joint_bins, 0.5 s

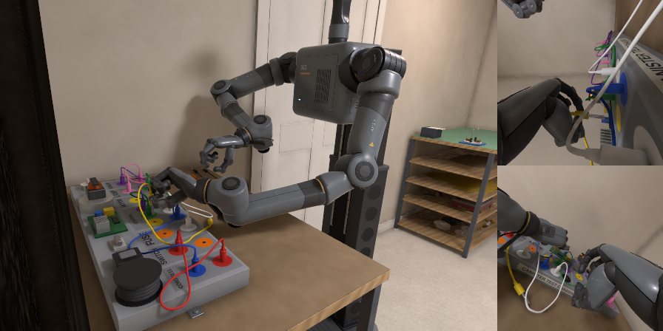R joints 60 40 -100 118 -13 -87 113, 502 22 136, 49 4 -87, 87 4 49, 9, tips 18 28 108, 26 65 108, 6 44 75, -13 40 67. L joints 14 14 -13 68 -53 30 15, 693 122 109, 92 -14 -37, -7 87 -49, 0, tips 13 -35 107, 25 -55 109, 6 -46 63, -14 -43 56. Torso joints 751. Base. Camera 762 864 408, -40 -87 -28, -91 41 4

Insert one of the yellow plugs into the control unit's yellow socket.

128 128 128 128 128 128 128 25 128 128 128 128 128 128 128 128 128 128 128 128 128 129 128 129 127 128 129 0 128 131 130 128 126 130 128 128 128 128 128 128 128 128 128 128
